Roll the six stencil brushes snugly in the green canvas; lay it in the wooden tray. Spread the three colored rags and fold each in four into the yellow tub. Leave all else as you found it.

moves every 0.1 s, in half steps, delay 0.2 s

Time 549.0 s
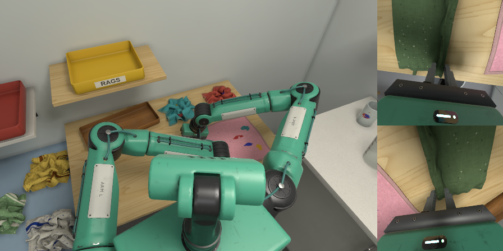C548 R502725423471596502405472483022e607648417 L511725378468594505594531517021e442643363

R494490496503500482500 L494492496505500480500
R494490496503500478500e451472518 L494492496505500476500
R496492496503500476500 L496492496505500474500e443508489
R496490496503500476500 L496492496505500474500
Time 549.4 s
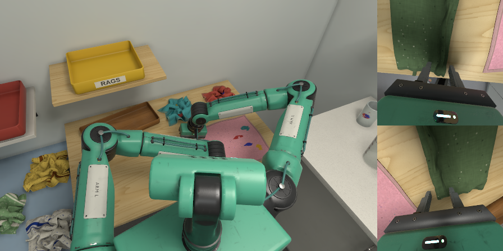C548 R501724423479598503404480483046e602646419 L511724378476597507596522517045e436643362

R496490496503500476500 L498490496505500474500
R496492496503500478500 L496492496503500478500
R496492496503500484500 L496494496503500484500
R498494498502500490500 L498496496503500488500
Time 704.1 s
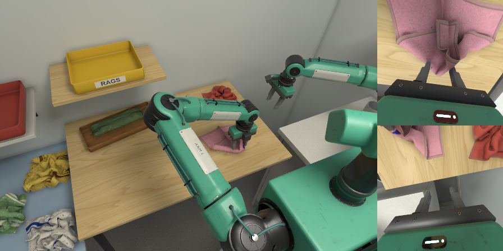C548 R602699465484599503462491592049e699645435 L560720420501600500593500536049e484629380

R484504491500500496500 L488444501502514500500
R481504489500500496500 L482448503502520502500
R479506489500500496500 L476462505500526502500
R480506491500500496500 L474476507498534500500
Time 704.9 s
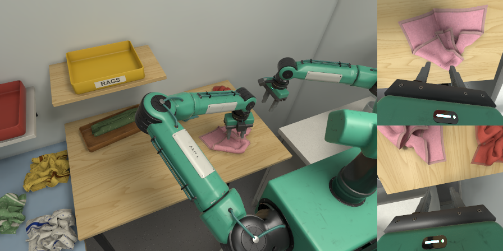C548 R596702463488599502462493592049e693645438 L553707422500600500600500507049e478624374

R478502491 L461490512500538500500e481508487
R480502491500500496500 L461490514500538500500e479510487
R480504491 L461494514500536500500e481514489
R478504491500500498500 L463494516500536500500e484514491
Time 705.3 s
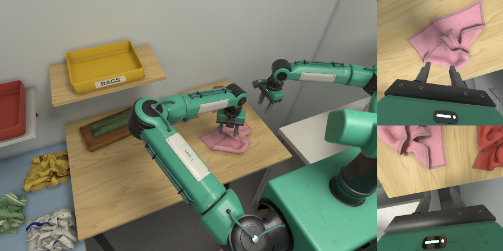C548 R591703461491600502461494592049e687645440 L545704425500600500598500479049e473626370

R478504491500500498500 L467496516500538500500e486516493
R480502491500500496500 L469498516502538500500e488514495
R480502491500500496500 L471500513502538500500
R478502491500500496500 L471498513502536502500
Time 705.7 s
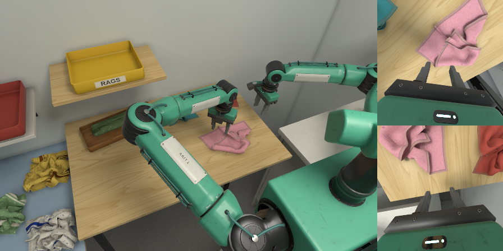C548 R586704460493600502461496592049e682645442 L537703429500600500588500453049e469628368

R478504491500500496500 L473500515500536502500
R480504491500500496500 L475502515500538502500
R480504493 L475504515502538500500
R480502493500500496500 L477504515502536500500
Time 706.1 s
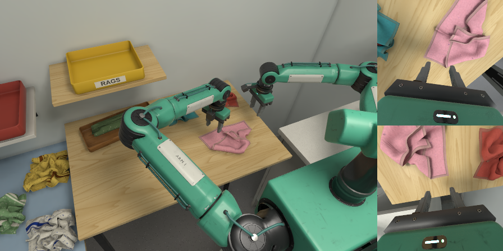C548 R582705458496600501461497592049e676644444 L531703433500600500572500430049e467631367

R480502491e470494505 L479504515502534502500e502508504
R482502493500500498500 L481506515500532502500
R488502495500500498500 L487504511500524500500
R492502494498500498500 L492504506502516500500
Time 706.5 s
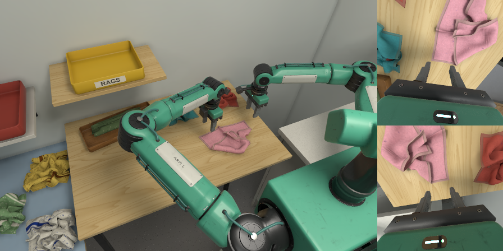C548 R577706457499600501461499592049e670644445 L525705437499600501550501414049e466634366

L496500502502508500500
hold
hold
hold
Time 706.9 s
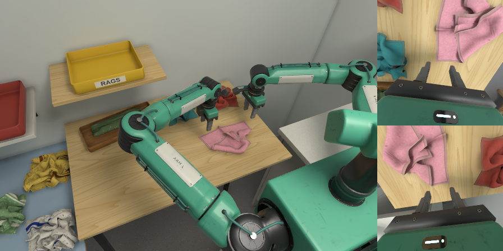C548 R575707457500600500461500592049e667643445 L523706439500600502538502408049e465635366

hold
hold
R500498498 L502498500
hold
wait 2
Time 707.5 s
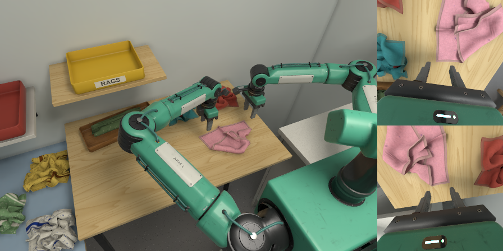C548 R575707457500600500461500592049e667643445 L523706439500600502538502408049e465635366

R500524500 L500524492500494500500
R498548502 L497550486500488500500
R498560504 L495562486498486500500e496526504
R498558504 L495558486500486500500
R498560502 L497558484500486500500
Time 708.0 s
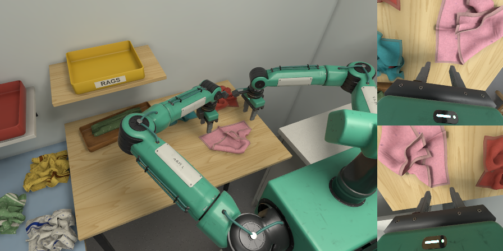C548 R575712457500600500461500592049e667646446 L523711438499600502542502409049e465638366

R498556500e488524503 L497554484500488500500
R500532500e488512503 L498532490500492500500e502516506
R500506500502502500500e494506502 L500510496e504504506
hold
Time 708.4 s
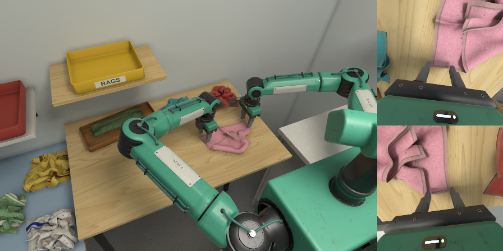C548 R574725458500600500461500592049e665652446 L522724435499600501551501414049e464643367

R502500496500500500500 L502500496
hold
hold
R502502498 L500502496
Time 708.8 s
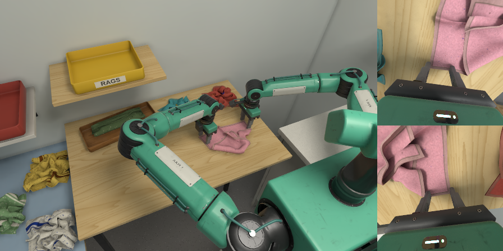C548 R574726458500600500462500592049e665653446 L522726435499600501552501415049e464644367

R504506498 L502504494
R504506496 L502506494
R502504496 L502504496
hold
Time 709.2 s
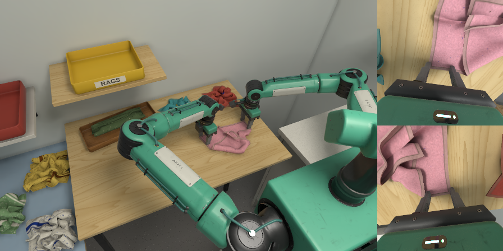C548 R574727458500600500462500592049e665653446 L522726434499600501552501415049e463644367

hold
L500498498500500500497
hold
hold
hold
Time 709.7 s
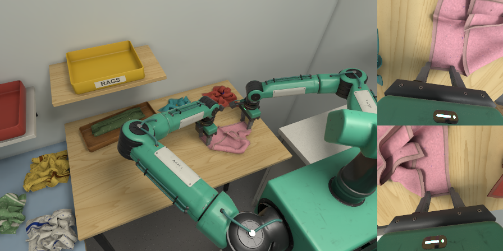C548 R575728458500600500462500592049e665654446 L522727434499600501552501415049e463644367

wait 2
R500500498 L502500498
R500502498 L502504498
R502504498 L500504498
R502504498500500500497 L500504498
R500504500500500500496
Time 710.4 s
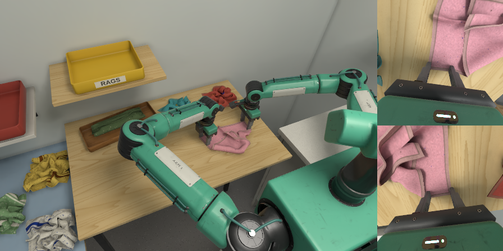C548 R574728458500600500462500592049e665654447 L522727434499600501552501415046e463644367

R500504500
hold
hold
hold
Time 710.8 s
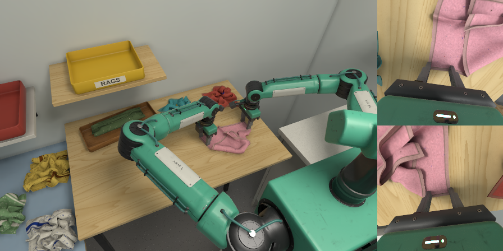C548 R574728458500600500462500592045e665654447 L522727434500600501552501415046e463645367

hold
R502504500500500500503
R502504500498500498500
L500504498498500500500
R502502498
hold
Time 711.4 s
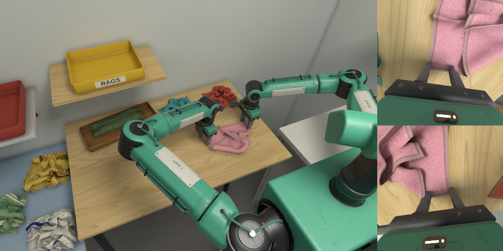C548 R574728458501600499462501592048e665654447 L522727434500600501552501415046e463645367

R502504498498500500497
R502504498498500500490
R502504498500500500490
R502504498500498498509
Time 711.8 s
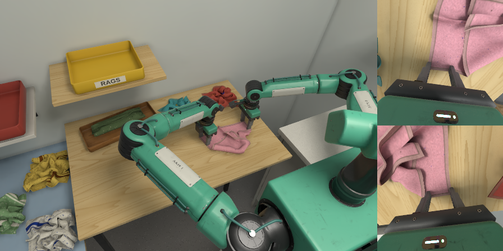C548 R574728458500600498462502592040e665654447 L522727434500600500552500415046e464645367

hold
hold
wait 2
R500504498500502500497 L500504498500500502497
hold
